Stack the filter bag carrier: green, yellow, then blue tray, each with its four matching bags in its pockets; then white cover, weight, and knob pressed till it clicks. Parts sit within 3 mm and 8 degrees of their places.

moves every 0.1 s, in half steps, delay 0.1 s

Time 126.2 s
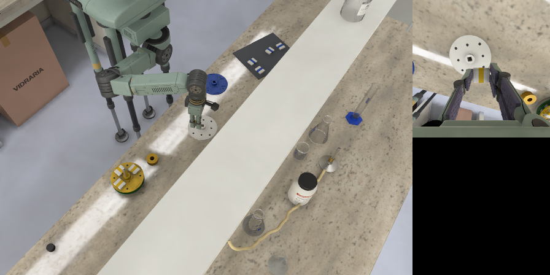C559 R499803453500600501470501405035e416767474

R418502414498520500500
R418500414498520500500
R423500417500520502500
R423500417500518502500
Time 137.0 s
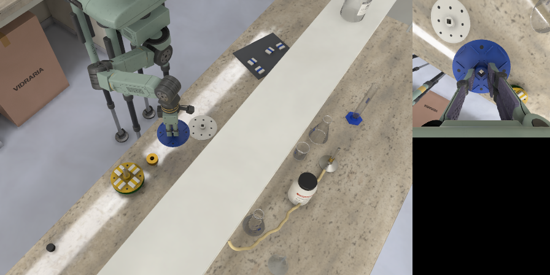C559 R475788433500600501504501400026e408764480

R451498393496486501500
R457500404496490501500
R464500417
R477500441
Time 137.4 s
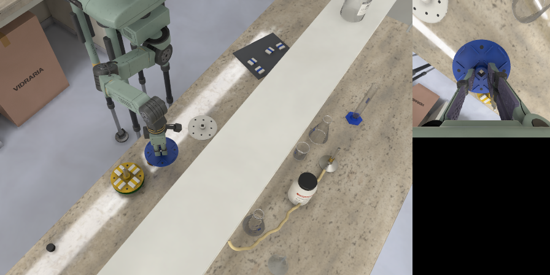C559 R465788412501600501514501401026e414763477

R487498464
R497498482
R500498492
R501500496
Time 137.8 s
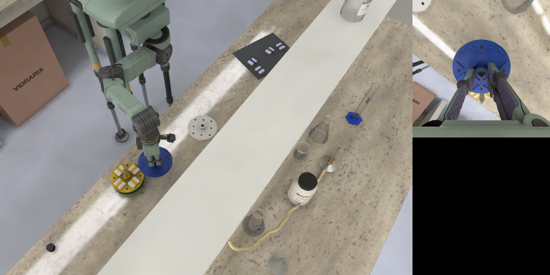C559 R461788404500600500515500401026e419763475

hold
R500500500
hold
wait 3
R477500496
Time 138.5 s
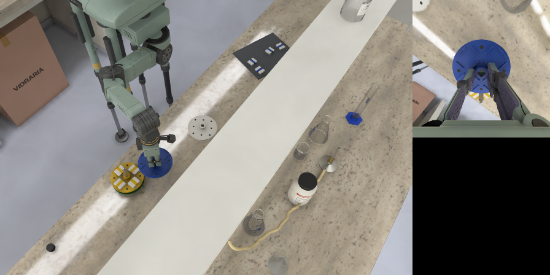C559 R461788403500600500515500401026e419763475

R452500493
R427500490
R416498488500498500500
R412500488
